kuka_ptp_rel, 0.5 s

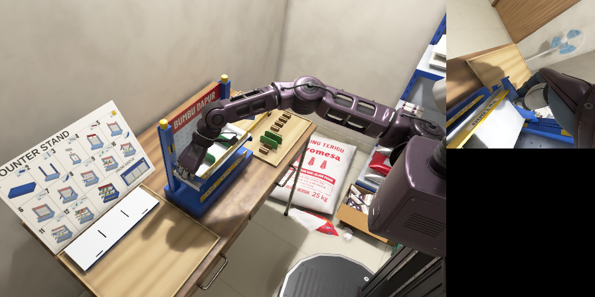R joints 100 5 -108 53 127 -49 -57, 617 90 182, 26 -5 -96, 2 100 -4, 0, tips 13 33 105, 18 44 106, 4 45 104, -10 42 102, -23 42 92. Torso joints 571. Base. Camera 291 555 873, 30 -63 -72, -90 -44 0

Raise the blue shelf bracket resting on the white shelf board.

PTP_REL {A1 5.41, A2 1.18, A3 -0.82, A4 4.21, A5 1.11, A6 -0.05, A7 3.15}
SET_index({index_x -0.4, index_y -1.2, index_z -1.1})
SET_torso({t1 1.8})
